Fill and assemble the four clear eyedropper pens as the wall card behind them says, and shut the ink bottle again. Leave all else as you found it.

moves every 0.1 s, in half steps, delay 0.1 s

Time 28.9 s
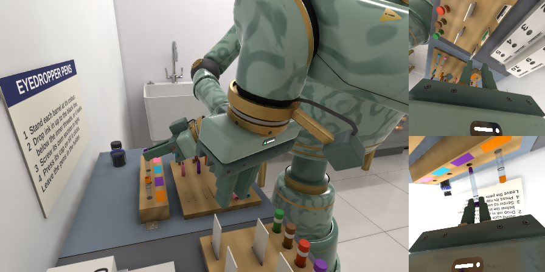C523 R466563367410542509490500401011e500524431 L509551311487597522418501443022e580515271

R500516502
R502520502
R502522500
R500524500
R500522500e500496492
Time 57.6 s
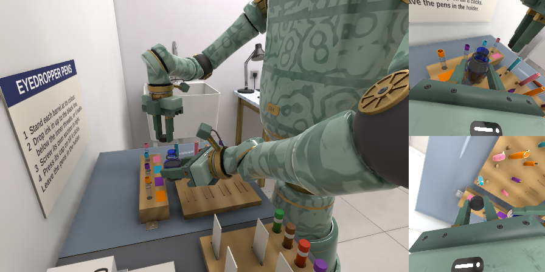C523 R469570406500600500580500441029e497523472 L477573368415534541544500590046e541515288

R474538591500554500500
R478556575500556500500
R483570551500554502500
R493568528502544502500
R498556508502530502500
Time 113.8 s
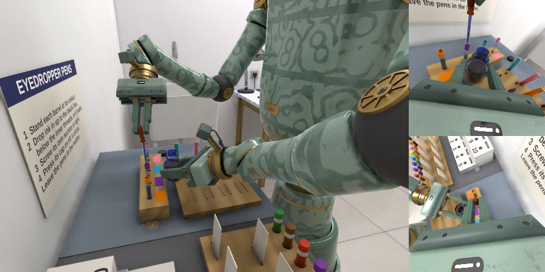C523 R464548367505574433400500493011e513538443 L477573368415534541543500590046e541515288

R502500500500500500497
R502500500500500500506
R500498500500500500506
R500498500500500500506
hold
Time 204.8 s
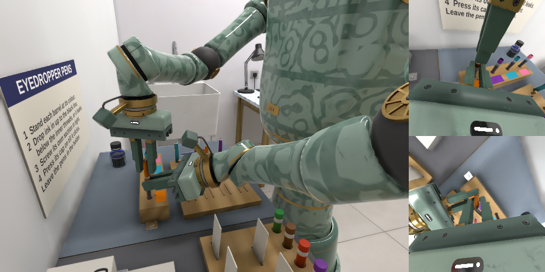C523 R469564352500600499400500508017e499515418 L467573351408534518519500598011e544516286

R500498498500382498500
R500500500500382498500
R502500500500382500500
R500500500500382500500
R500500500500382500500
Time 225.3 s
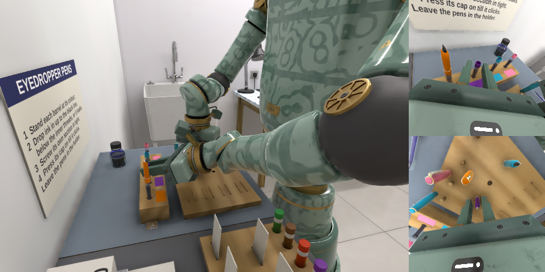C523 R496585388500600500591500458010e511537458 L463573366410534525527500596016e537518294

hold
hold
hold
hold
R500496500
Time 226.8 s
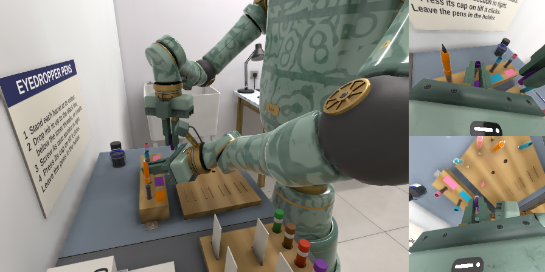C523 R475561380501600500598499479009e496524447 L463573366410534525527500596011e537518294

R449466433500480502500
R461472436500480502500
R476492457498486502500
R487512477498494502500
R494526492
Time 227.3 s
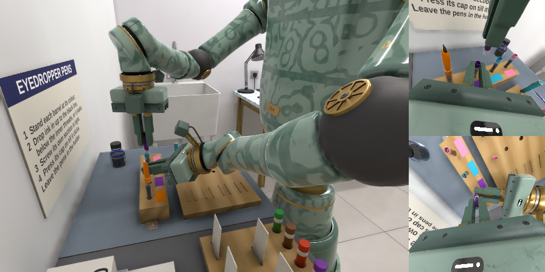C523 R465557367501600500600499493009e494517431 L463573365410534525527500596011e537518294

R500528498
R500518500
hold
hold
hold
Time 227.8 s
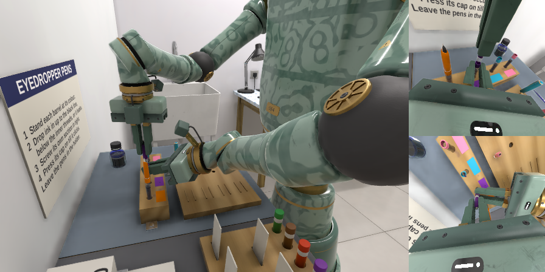C523 R465561367500600500600500493009e496519431 L463573366410534525527500596011e537518294

hold
R502504500
R504508500
R504510500
R502508500
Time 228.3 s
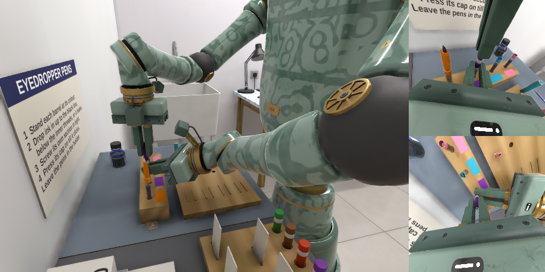C523 R465563367500600500600500493009e496520431 L463573366410534525527500596011e537518294

R500506500
hold
hold
R500500500500548500500
R502502500500598502500e510510496
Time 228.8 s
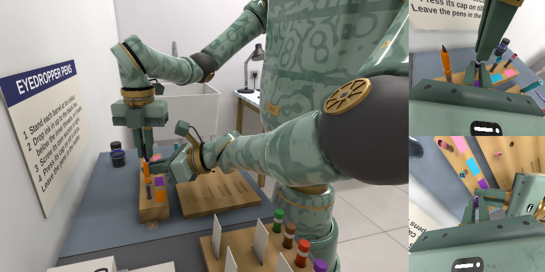C523 R465563367500600500598500479009e496520431 L463573366410534525527500596011e537518294

R502502500500616502500
R500502502500618500500
R500502502500618500500
R500502502500620502500e512510495
R500502502500620502500
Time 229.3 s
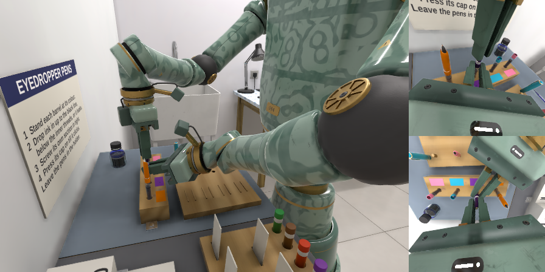C523 R465563367500600500524500403009e499522429 L463573366410534525527500596011e537518294

R500502502500618502500
R500502502500616502500 L502500500500500500500
R500502502500618500500
R500502502500620500500
R502502502502620500500e517512487
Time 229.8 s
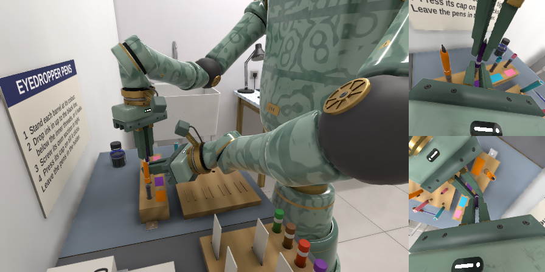C523 R465563367500600499431500428009e501523428 L463573366409534525527500596011e537518294

R502502502502618500500
R502502502502616500500
R502502502500618500500
R502502502500618500500
R502502502502618500500e512504491
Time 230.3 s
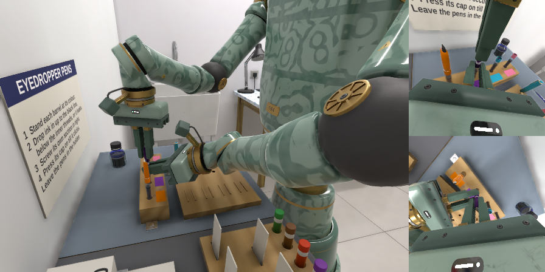C523 R465563367500600499409500541009e506526424 L464573366409534526527500596011e537518294

R502500502502618500500e502500498
R502500502500620500500e502500500
R504500502500618500500e502500500
R504500502500618500500e504502496
R504500500500616498500e498500500
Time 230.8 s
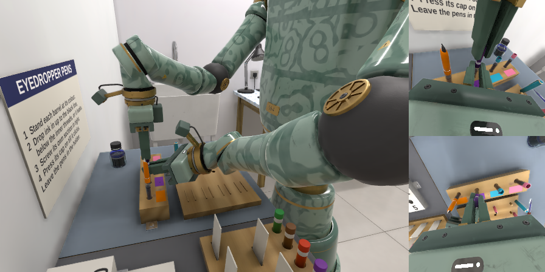C523 R465564367499600500497500600009e507527423 L464573366409534526527501596011e537518294

R502500500500618498500
R502500500500610498500
R504500500500568500500 L500500500
R504500500500524500500
hold
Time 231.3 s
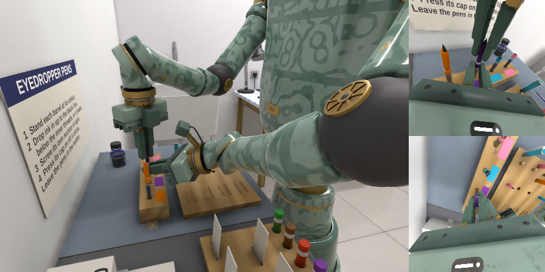C523 R465564367499600500567500574009e509527421 L464573366409534526527500596011e537518294

hold
R500498500500500500500
hold
hold
hold
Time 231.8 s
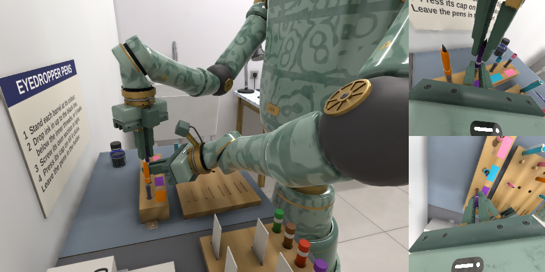C523 R465564367499600500567500574009e509527421 L464573366410534525527500596011e537518294

R502500500500448498510
R504500500500398498508
R502500502500382500500
R500500500500382500500
R500500500500382498500
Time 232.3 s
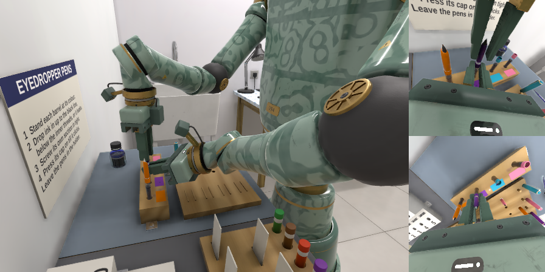C523 R465564367499600500502500600017e506526424 L463573366410534525527500596011e537518294

R500498502500382498500
R500498500500384500500
R500500500500384500500
R500498500500382498500
R500498502500382498500
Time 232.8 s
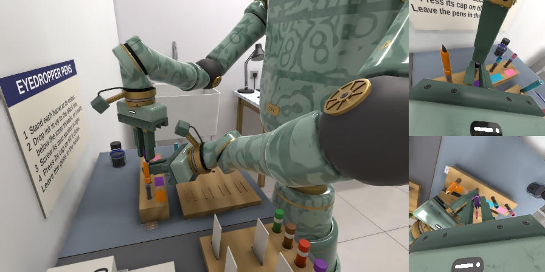C523 R465564367500600500407500536017e500523428 L463573366410534525527500596011e537518294

R500500502500382500500
R500498500500382500500
R502498500500382500500
R500500500500382500500
R500500500500382500500
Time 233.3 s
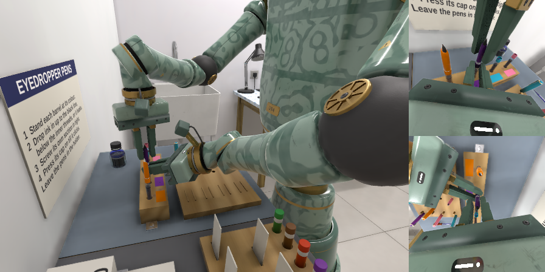C523 R465564367500600500428500431017e498521430 L463573366410534525527500596011e537518294

R500498500500384498500e498498500
R500498500500382498500
R502500500500382500500
R500500500500382500500
R500498502500382500500
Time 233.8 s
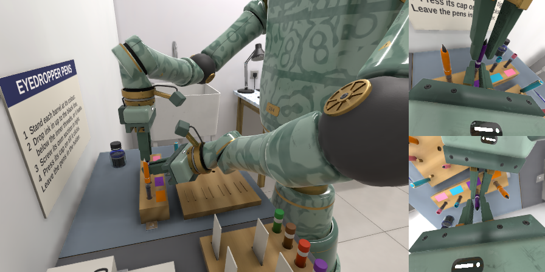C523 R465564367500600500530500405017e496520431 L463573366410534525527500596011e537518294

R500498502500382500500
R500500500500382498500
R500500500500384498500
R500498500500390500500e502502500
R500498500500430500500
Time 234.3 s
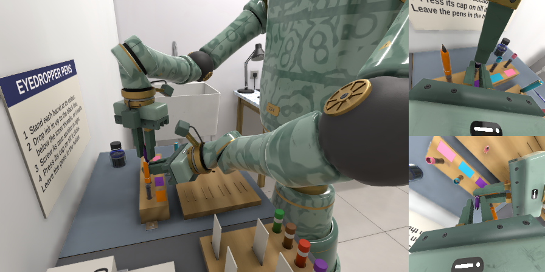C523 R465563367500600500599500483017e495519432 L463573366410534525527500596011e537518294

hold
hold
R502500500498500500500
hold
R500498500500500500500
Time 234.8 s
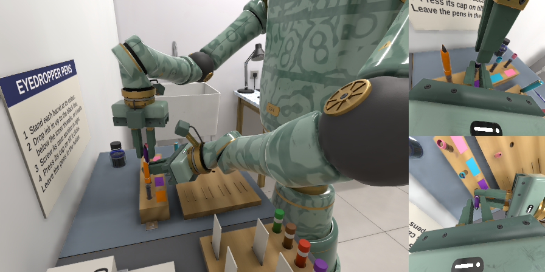C523 R465564367500600500600500494017e495519432 L463573366410534525527500596011e537518294

R500498500
R500500500500508500483
R500500500500550500500
R500500500500594500500
R500500500500614502500
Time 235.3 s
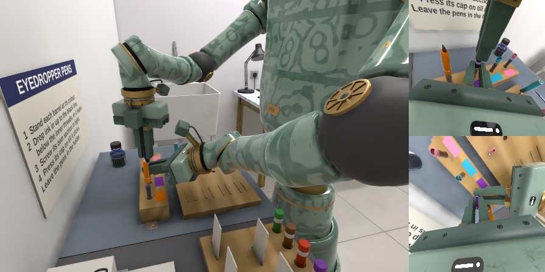C523 R465563367500600500591500458009e495519432 L463573366410534525527500596011e537518294

R500500498500618502500
R498500498500618502500
R498500500500618500500e508506492
R498500500500620502500
R498500500500618502500
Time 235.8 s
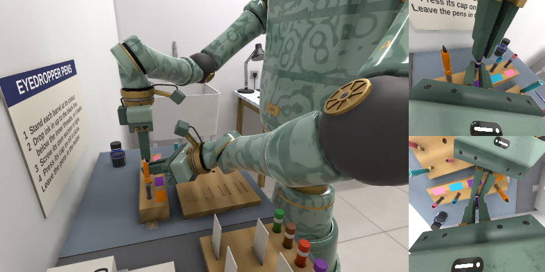C523 R465564366500600500502500400009e497520430 L463573366410534525527500596011e537518294

R498500500500618502500
R496500502500618502500
R496502502500618502500
R498502502500616502500e510508492
R498502502500618502500
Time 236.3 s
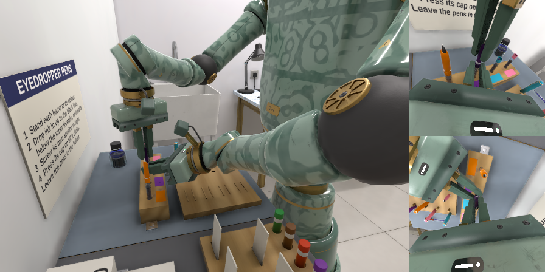C523 R465564366500600500411500455009e498521429 L463573366410534525527500596011e537518294

R498502504500618500500
R498502504500618500500
R498502504502618502500
R500502504502618502500
R500502504500618500500e517514489
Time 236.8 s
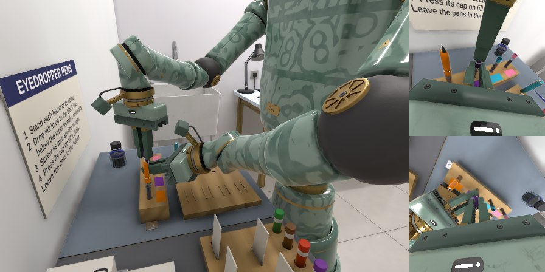C523 R465564367500600500420500560009e501523427 L463573366410534525527501596011e537518294

R500502504500618500500
R502502504500618502500
R502502504500618502500
R502502504500618500500
R502502502500620500500
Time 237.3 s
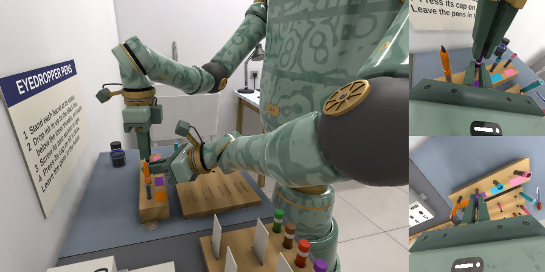C523 R465564367500600500520500598009e506527424 L463573366409534525527501596011e537518294

R502502502502610500500
R502502502500568500500
R502502502500522500500
hold
hold
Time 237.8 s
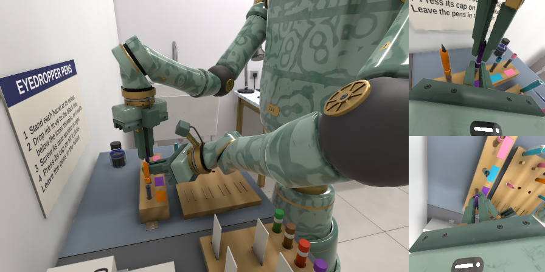C523 R465564367500600500567500574009e510528421 L463573366409534525527501596011e537518294

R500500500500500500500
hold
hold
hold
R500500500500500500500
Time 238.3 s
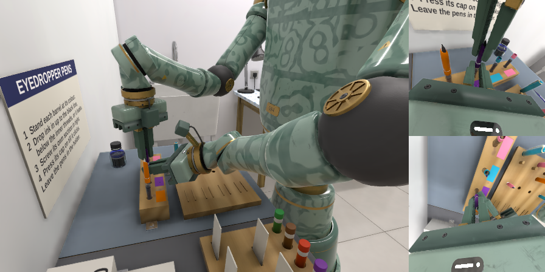C523 R465564367500600500567500574009e510528420 L463573366409534526527500596011e537518294

hold
hold
hold
R502500502500450500510
R502502502500400500508
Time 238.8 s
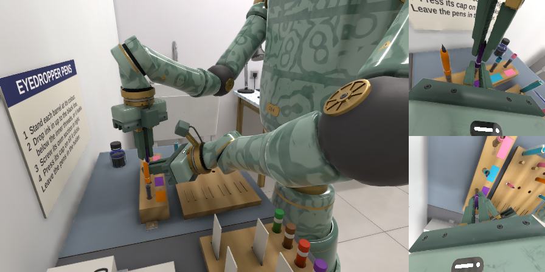C523 R465564367500600500555500583011e509527421 L463573366409534526527500596011e537518294

R502502502500382500500
R502500500500382498500
R500498500502382498500
R500500500500380498500
R500500500500382498500
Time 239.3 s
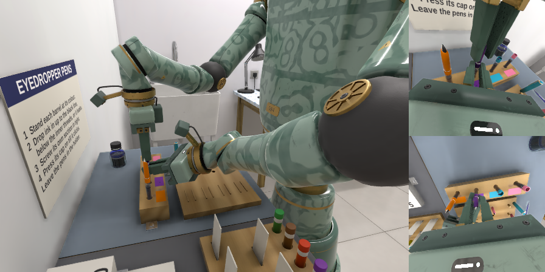C523 R465564367500600501449500586017e503525426 L463573366410534526527500596011e537518294

R500498500500382500500
R500498500500382500500
R500498500500382498500
R500500502500384498500
R500500500500384498500
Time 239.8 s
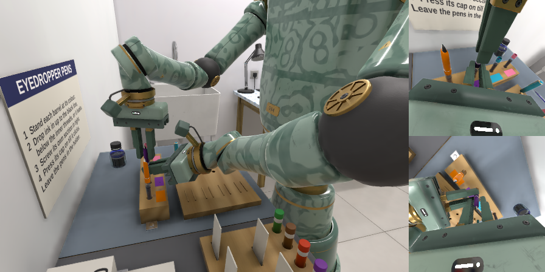C523 R465564367500600501400500492017e499522429 L463573366410534525527500596011e537518294

R500500500500380500500
R500498500500382500500
R500498500500384498500
R500498500500384498500
R502500500498380498500
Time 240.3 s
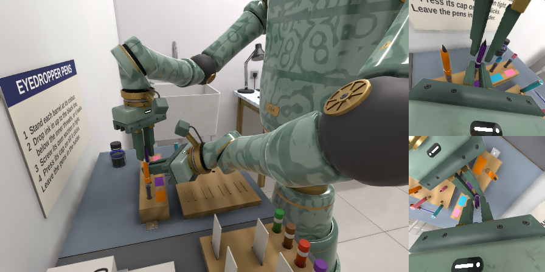C523 R465564367500600501464501407017e497520431 L463573366410534525527500596011e537518294

R500500500498382500500e500500502
R500498500500382500500
R500498500500382500500
R500500500500384500500
R500500500500382500500
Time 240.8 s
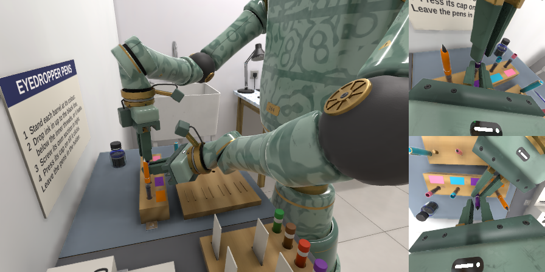C523 R465564367500600500568500427017e496519432 L463573366410534525527500596011e537518294

R500500500500380498500
R502500500500390498500e498500500
R500498500500432500500
R500498500500476500500
hold
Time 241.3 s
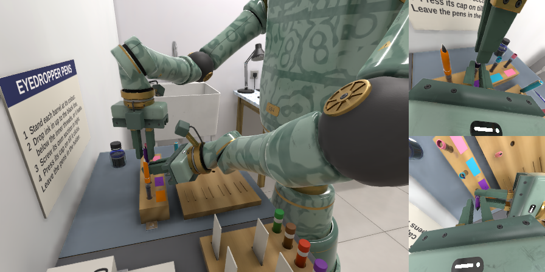C523 R465564367500600500600500494017e495519432 L463573366410534525527500596011e537518294

hold
R502500500500552500483
R502500500500600500500
R500500502500616502500
R500500502500618502500e508508498
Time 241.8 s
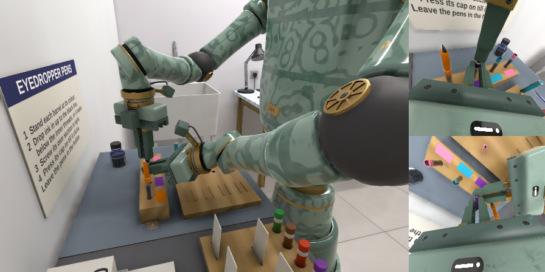C523 R465564367500600500580500440009e495519432 L463573366410534525527500596011e537518294

R498500502500620502500
R500500502500618500500
R498500502500618502500
R498500502500618502500
R500500502500618500500e508508494
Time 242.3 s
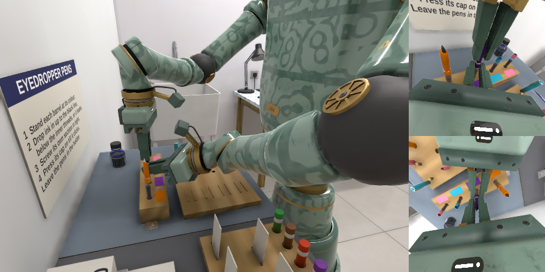C523 R465564367500600500480500402009e497520431 L463573366410534525527500596011e537518294

R500500502500618500500
R500500502502618502500
R500500502502618502500
R500500502500618500500
R500500502500618500500
